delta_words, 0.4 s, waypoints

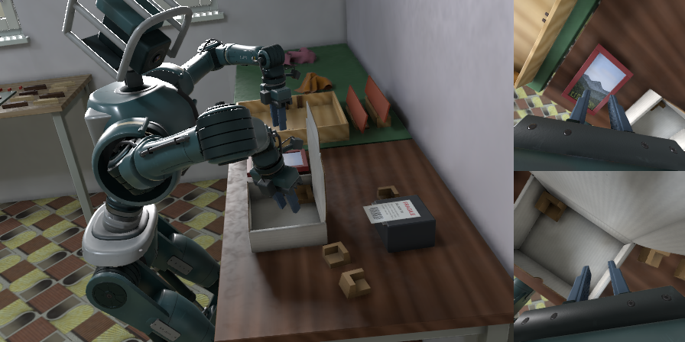R 0 643 1059, 24 95 22, 75 -4 -66, 32. L -2 593 1450, 1 100 0, 45 0 -89, 32. Base. Camera 747, -5 46 89, 99 12 0

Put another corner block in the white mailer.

R right 30 down 20 near 90 tipnear 4 ccw 29 tipright 2 L right 1 tipaway 0 B500500500
